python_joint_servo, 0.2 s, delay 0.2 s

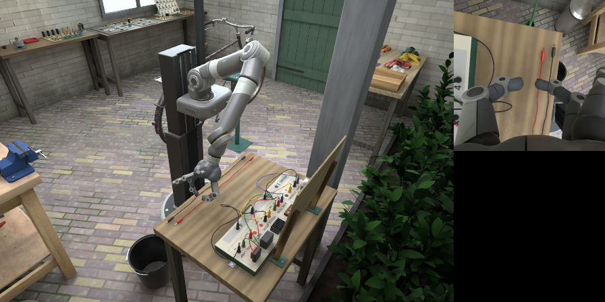R joints 3 57 -53 111 44 27 91, 386 -472 127, -11 -42 -90, -99 1 11, 20, tips 0 -23 158, 30 125 157, 0 21 160, -30 125 157. Torso joints 890. Base. Camera 973 -1177 1039, -43 68 -59, 84 54 1
arm.servo_j([0.059, 0.993, -0.919, 1.936, 0.760, 0.475, 1.585])
arm.gripper.move(0.020)
arm.move_thumb(0.000, -0.023, 0.158)
arm.move_index(0.030, 0.125, 0.157)
arm.move_middle(0.000, 0.021, 0.160)
arm.move_ring(-0.030, 0.125, 0.157)
torso.move(0.890)
base.move(0.000, 0.000, 0.000)

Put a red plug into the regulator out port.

arm.servo_j([0.256, 1.070, -0.771, 1.909, 0.938, 0.176, 1.535])
arm.gripper.move(0.019)
